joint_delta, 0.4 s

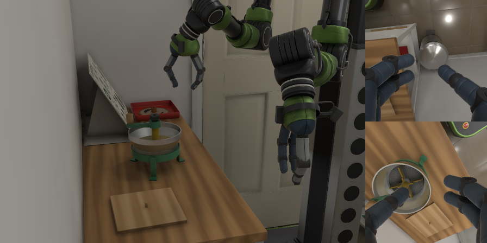R joints -44 17 99 -38 -98 -120, 485 77 259, 1 1 -100, -88 47 -1, 43, tips 0 -30 145, 12 30 146, -12 30 146. L joints 48 9 101 -21 -76 -149, 382 611 209, 0 0 -100, 17 99 0, 30, tips 0 24 146, 12 -23 147, -12 -23 147. Torso joints 774. Base. Camera 737 1267 569, -19 -92 -34, -98 20 -1

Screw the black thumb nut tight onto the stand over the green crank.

R467439580486463508501t500500500i500501500m500500500 L499501497499501501501i500500500m500500500 B500500500
